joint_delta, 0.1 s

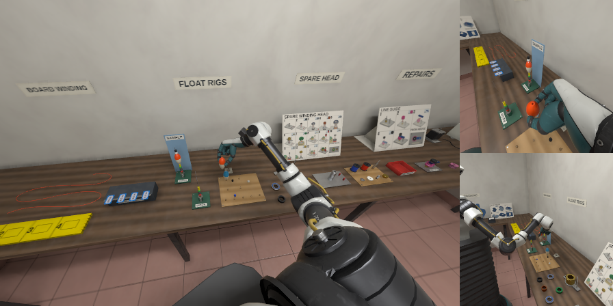R joints 23 42 97 77 -80 9, 510 -313 209, -13 55 -82, 97 23 0, 16, tips 15 24 124, 15 65 125, 7 45 62, -10 43 56, -22 42 51. Torso joints 378. Base. Head -34 40. Camera 71 -53 707, 62 -42 -66, -56 -83 1

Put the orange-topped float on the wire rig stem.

R529462565467448571485t501508498i501492498m500500500r500500500l501500500 B500500500
